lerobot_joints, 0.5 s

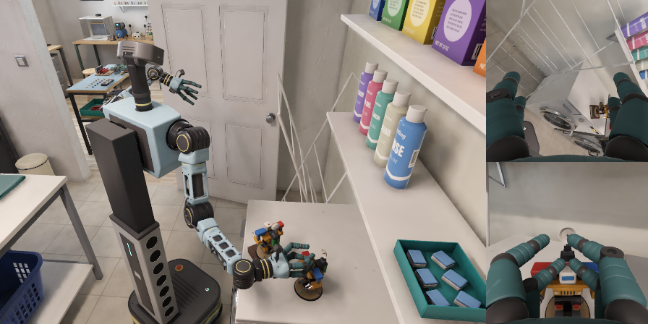R joints -14 9 107 80 99 -72 2, 83 -715 164, 82 -57 -2, -57 -82 1, 21, tips 19 -29 131, 19 8 131, -19 10 131, -19 -9 131. L joints 31 64 -6 131 -81 65 -45, 441 154 412, 46 -75 -48, -31 -64 70, 112, tips 19 66 131, 19 -66 131, -19 -66 131, -19 66 131. Torso joints 798. Base. Camera -555 -969 958, 65 53 -54, 63 -78 -1
{"right_j1.pos": -14.2, "right_j2.pos": 8.6, "right_j3.pos": 107.2, "right_j4.pos": 79.8, "right_j5.pos": 99.2, "right_j6.pos": -72.1, "right_j7.pos": 2.5, "right_grip.pos": 18, "right_thumb_x.pos": 18.7, "right_thumb_y.pos": -28.9, "right_thumb_z.pos": 130.9, "right_index_x.pos": 18.6, "right_index_y.pos": 7.9, "right_index_z.pos": 131.3, "right_middle_x.pos": -18.6, "right_middle_y.pos": 9.7, "right_middle_z.pos": 131.0, "right_ring_x.pos": -18.6, "right_ring_y.pos": -9.5, "right_ring_z.pos": 130.9, "left_j1.pos": 31.1, "left_j2.pos": 63.8, "left_j3.pos": -5.7, "left_j4.pos": 130.7, "left_j5.pos": -81.2, "left_j6.pos": 65.2, "left_j7.pos": -45.5, "left_grip.pos": 100, "left_thumb_x.pos": 18.6, "left_thumb_y.pos": 65.7, "left_thumb_z.pos": 131.2, "left_index_x.pos": 18.6, "left_index_y.pos": -66.2, "left_index_z.pos": 131.3, "left_middle_x.pos": -18.6, "left_middle_y.pos": -65.7, "left_middle_z.pos": 131.0, "left_ring_x.pos": -18.6, "left_ring_y.pos": 66.1, "left_ring_z.pos": 131.0, "t1.pos": 797.9, "forward.pos": 0.0, "left.pos": 0.0, "turn_left.pos": 0.0}

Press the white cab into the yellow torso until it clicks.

{"right_j1.pos": -16.4, "right_j2.pos": 5.4, "right_j3.pos": 109.3, "right_j4.pos": 85.3, "right_j5.pos": 100.1, "right_j6.pos": -73.8, "right_j7.pos": 6.6, "right_grip.pos": 19, "right_thumb_x.pos": 18.7, "right_thumb_y.pos": -29.5, "right_thumb_z.pos": 131.1, "right_index_x.pos": 18.6, "right_index_y.pos": 8.6, "right_index_z.pos": 131.6, "right_middle_x.pos": -18.6, "right_middle_y.pos": 10.1, "right_middle_z.pos": 131.8, "right_ring_x.pos": -18.6, "right_ring_y.pos": -8.5, "right_ring_z.pos": 131.2, "left_j1.pos": 30.4, "left_j2.pos": 64.0, "left_j3.pos": -4.8, "left_j4.pos": 130.5, "left_j5.pos": -80.6, "left_j6.pos": 65.2, "left_j7.pos": -46.0, "left_grip.pos": 100, "left_thumb_x.pos": 18.5, "left_thumb_y.pos": 66.2, "left_thumb_z.pos": 131.1, "left_index_x.pos": 18.6, "left_index_y.pos": -66.4, "left_index_z.pos": 131.6, "left_middle_x.pos": -18.6, "left_middle_y.pos": -66.0, "left_middle_z.pos": 130.9, "left_ring_x.pos": -18.6, "left_ring_y.pos": 66.3, "left_ring_z.pos": 131.1, "t1.pos": 797.4, "forward.pos": 0.1, "left.pos": -0.1, "turn_left.pos": 0.0}
